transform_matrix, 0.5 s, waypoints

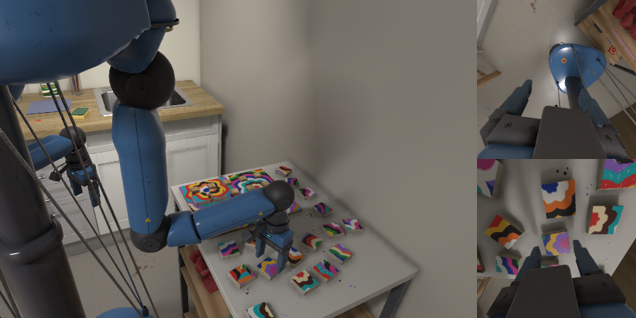R 291 -418 894, 0 0 -100, -18 -98 0, 65. L 147 224 906, 0 0 -100, 0 -100 0, 94. Base. Camera -293 -671 1571, 73 47 -49, 56 -83 5
right matrix: 0.983 -0.184 -0.001 0.291 -0.184 -0.983 0.004 -0.418 -0.002 -0.003 -1.000 0.894; gripper: 0.065
left matrix: 1.000 0.000 0.000 0.147 0.000 -1.000 0.000 0.224 0.000 0.000 -1.000 0.906; gripper: 0.094
base: 0.000 0.000 0.000

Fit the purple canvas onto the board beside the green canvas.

right matrix: 0.983 -0.183 -0.002 0.291 -0.183 -0.983 0.001 -0.418 -0.003 -0.001 -1.000 0.870
